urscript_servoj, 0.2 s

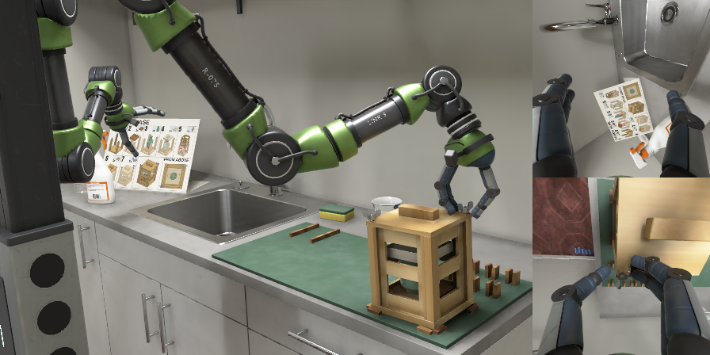R joints 33 26 87 -26 -87 -137, 532 -565 219, -1 7 -100, -15 99 7, 28, tips 0 -23 145, 12 21 146, -12 22 147. L joints 42 -2 130 0 -107 -42, 461 480 292, 82 16 -54, -57 18 -80, 126, tips 0 75 145, 12 -74 147, -12 -74 147. Torso joints 835. Base. Camera -474 -1132 559, 64 73 -23, 74 -67 -5
servoj([0.5815, 0.4516, 1.5264, -0.4514, -1.5235, -2.3869]) # right
rq_move(199) # right
set_thumb([0.000, -0.023, 0.145]) # right
set_index([0.012, 0.021, 0.146]) # right
set_middle([-0.012, 0.022, 0.147]) # right
servoj([0.7300, -0.0436, 2.2741, -0.0014, -1.8624, -0.7328]) # left
rq_move(0) # left
set_thumb([0.000, 0.075, 0.145]) # left
set_index([0.012, -0.074, 0.147]) # left
set_middle([-0.012, -0.074, 0.147]) # left
set_torso([0.835])
set_base([0.000, 0.000, 0.0000])

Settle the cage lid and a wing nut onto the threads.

servoj([0.5418, 0.4743, 1.4842, -0.6084, -1.7005, -2.0509]) # right
set_thumb([0.000, -0.024, 0.146]) # right
set_index([0.012, 0.022, 0.147]) # right
servoj([0.7294, -0.0430, 2.2744, -0.0018, -1.8635, -0.7324]) # left
set_base([0.000, 0.000, -0.0001])
